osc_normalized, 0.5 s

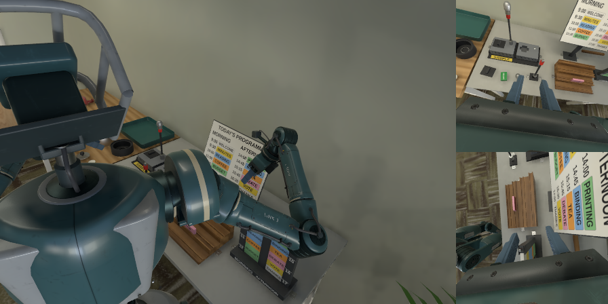R 233 -496 323, 34 29 -89, 47 -88 -10, 56. L 608 -31 339, 21 -71 -67, -96 -29 0, 34. Base. Camera -390 -63 897, 74 -40 -54, -44 -90 6

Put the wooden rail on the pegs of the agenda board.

[-0.371, -0.489, -0.433, -0.094, 0.086, -0.039, -0.02, 0.000, 0.000, 0.000, 0.000, 0.000, 0.000, 0.39, 0.000, 0.000, 0.000]
